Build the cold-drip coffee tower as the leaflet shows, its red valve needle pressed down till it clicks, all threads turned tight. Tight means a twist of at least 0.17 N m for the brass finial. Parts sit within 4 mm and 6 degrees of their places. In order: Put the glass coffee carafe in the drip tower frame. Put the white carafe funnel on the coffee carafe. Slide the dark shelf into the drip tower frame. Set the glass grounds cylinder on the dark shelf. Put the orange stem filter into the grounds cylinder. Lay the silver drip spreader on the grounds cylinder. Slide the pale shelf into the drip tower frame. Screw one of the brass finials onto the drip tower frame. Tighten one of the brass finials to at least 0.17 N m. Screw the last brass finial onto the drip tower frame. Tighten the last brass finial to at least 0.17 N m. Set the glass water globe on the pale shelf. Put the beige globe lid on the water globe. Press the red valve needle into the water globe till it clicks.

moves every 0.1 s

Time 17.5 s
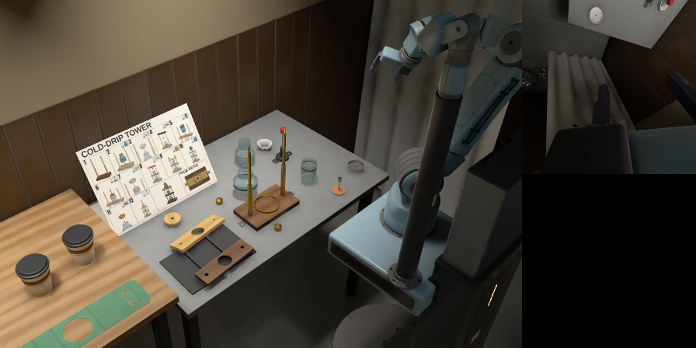C539 R604718632478591536406470518072e653648545

hold
B500504500
B500516500
B500531500
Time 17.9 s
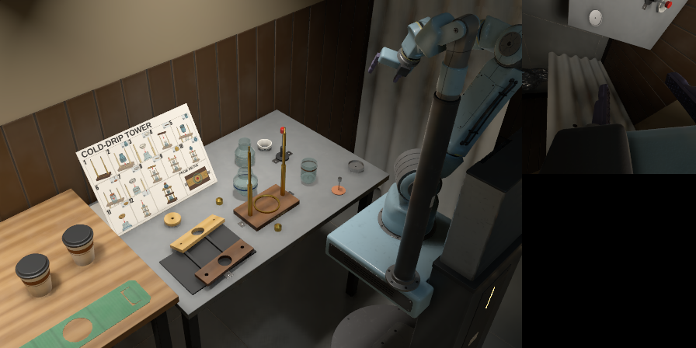C539 R603718631478591536406470518072e652648543

B500544500
B500552500
B500555500
B500553500
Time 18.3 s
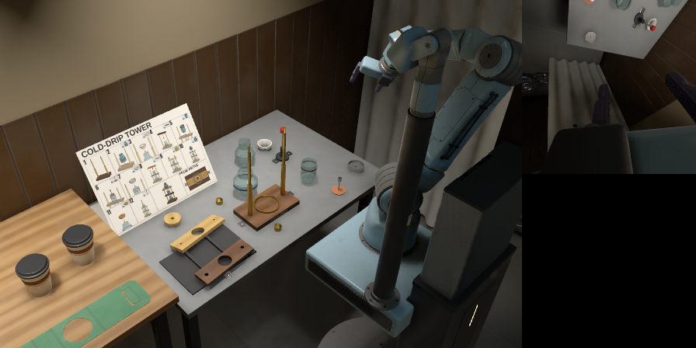C539 R585718614478591536406470518072e636648529

B500548500
B500538500
B500523500
B500509499
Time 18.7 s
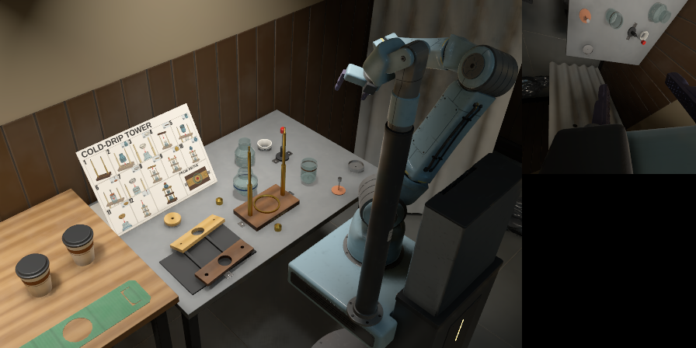C539 R574717604478591536406470518072e623648518

hold
hold
hold
hold
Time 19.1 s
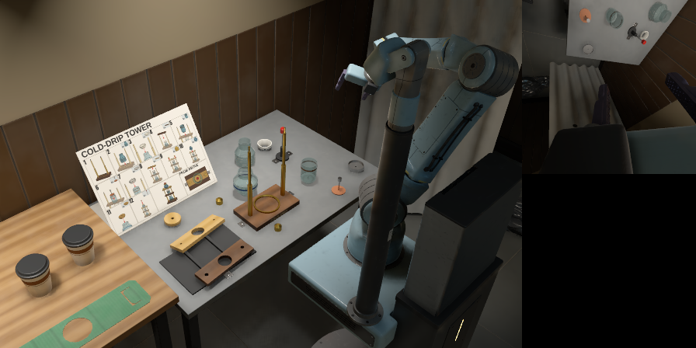C539 R574718605478591536406470518072e623648518

R499500501500500500490
R495502506499503502500
R489504513497506503500
R483506520495509504500e476491523
